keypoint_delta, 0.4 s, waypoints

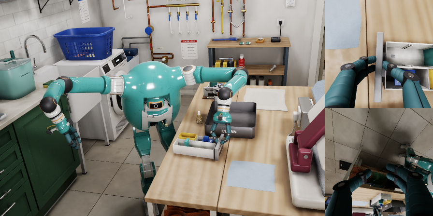R -472 754 1335, 33 94 8, -19 -2 98, 32, tips 0 -25 145, 12 24 147, -12 25 147. L 216 831 1399, -19 89 -41, -93 -2 37, 10, tips 0 14 145, 12 -13 146, -12 -13 146. Base. Camera 899, -3 41 91, 100 8 0

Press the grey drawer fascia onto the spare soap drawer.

R501501498500500496498500505t500500500i500500500m500500500 L499497499511502498493502506t500479490i500515494m500517492 B500500500
